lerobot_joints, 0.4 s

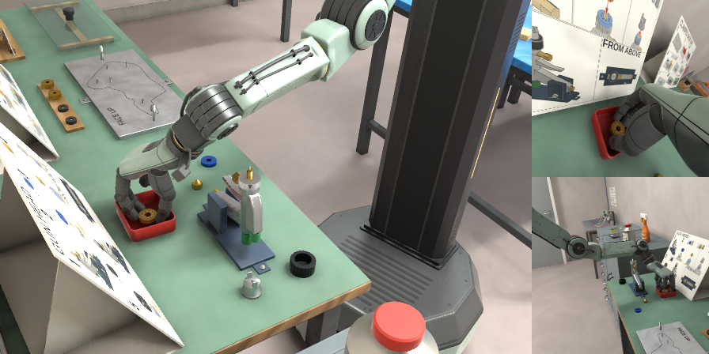R joints 6 39 45 -35 -70 73, 754 -175 23, 0 0 -100, 33 -94 0, 28, tips 19 32 149, 31 80 150, 8 79 150, -13 52 68. Torso joints 684. Base. Camera 1302 503 747, -64 -48 -60, -63 77 5
{"j1.pos": 6.1, "j2.pos": 38.9, "j3.pos": 45.1, "j4.pos": -35.2, "j5.pos": -70.3, "j6.pos": 72.8, "grip.pos": 25, "thumb_x.pos": 19.4, "thumb_y.pos": 32.1, "thumb_z.pos": 148.8, "index_x.pos": 30.8, "index_y.pos": 79.8, "index_z.pos": 150.0, "middle_x.pos": 8.3, "middle_y.pos": 79.1, "middle_z.pos": 149.6, "ring_x.pos": -13.5, "ring_y.pos": 51.9, "ring_z.pos": 67.8, "t1.pos": 683.8, "forward.pos": 0.0, "left.pos": 0.0, "turn_left.pos": 0.0}

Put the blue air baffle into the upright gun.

{"j1.pos": 6.1, "j2.pos": 38.4, "j3.pos": 48.6, "j4.pos": -34.7, "j5.pos": -73.0, "j6.pos": 71.5, "grip.pos": 25, "thumb_x.pos": 19.5, "thumb_y.pos": 32.0, "thumb_z.pos": 148.8, "index_x.pos": 30.8, "index_y.pos": 80.3, "index_z.pos": 150.0, "middle_x.pos": 8.3, "middle_y.pos": 79.6, "middle_z.pos": 149.5, "ring_x.pos": -13.5, "ring_y.pos": 49.9, "ring_z.pos": 73.8, "t1.pos": 683.8, "forward.pos": -0.1, "left.pos": 0.0, "turn_left.pos": 0.0}
